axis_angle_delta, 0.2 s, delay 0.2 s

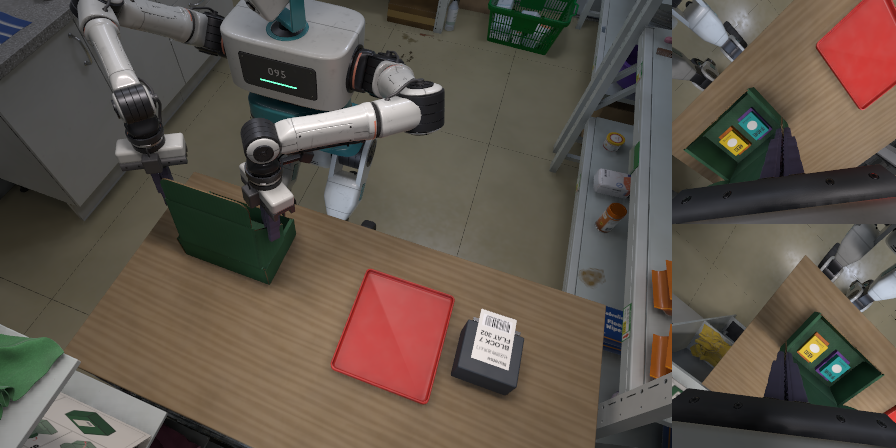R 505 -114 179, 11 0 -99, -54 84 -6, 2. L 507 144 179, 11 0 -99, 55 84 6, 2. Base. Camera 933 464 1004, -50 -20 -84, -36 93 -1

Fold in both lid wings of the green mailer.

right position: -2.0 2.0 -1.0; rotation: 0.17 -0.24 -0.95 31.0; gripper: 0.3
left position: -2.1 -1.9 -0.9; rotation: -0.18 -0.25 0.95 30.9; gripper: 0.3
